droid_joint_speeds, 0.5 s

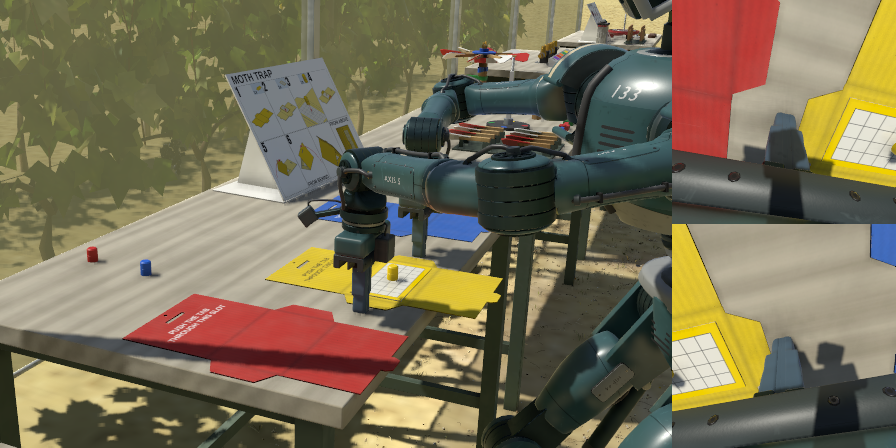R joints 75 57 -87 127 -102 88 -80, 348 -203 12, -1 -1 -100, -49 -87 1, 0. L joints 85 18 -95 84 86 -83 38, 483 36 12, 0 -1 -100, -49 -87 1, 0. Torso joints 311. Base. Camera 642 1180 503, -10 -95 -30, -100 10 2

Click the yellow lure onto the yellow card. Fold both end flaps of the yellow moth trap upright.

[0.02, -0.08, 0.01, -0.04, 0.01, 0.03, 0.03, 1.00, 0.00, -0.02, 0.01, 0.04, 0.00, -0.01, 0.08, 1.00, 0.000, 0.000, 0.000, 0.000]
